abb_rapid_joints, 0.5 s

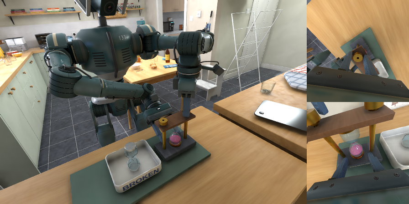R joints 84 -2 -114 95 -155 82 112, 501 90 47, 83 7 -55, 8 -100 0, 61. L joints 92 29 -83 81 -90 98 -79, 528 141 161, 0 0 -100, 76 -65 0, 35. Torso joints 423. Base. Camera 875 -125 437, -80 34 -49, 42 90 -7
T_ROB_R: MoveAbsJ [84.2,-2.2,-113.5,94.9,-155.4,82.0,111.8], vmax, fine, tool0;
T_ROB_R: g_MoveTo 60.6;
T_ROB_L: MoveAbsJ [91.5,29.3,-83.1,81.0,-89.7,97.7,-78.9], vmax, fine, tool0;
T_ROB_L: g_MoveTo 34.9;
Set_torso [422.6];
Set_base [0.0,0.0,0.0];

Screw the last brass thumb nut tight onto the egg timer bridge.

T_ROB_R: MoveAbsJ [83.8,-2.0,-113.6,94.5,-154.8,81.1,111.6], vmax, fine, tool0;
T_ROB_L: MoveAbsJ [91.8,29.1,-83.4,80.6,-89.3,97.7,-11.1], vmax, fine, tool0;
Set_torso [421.1];
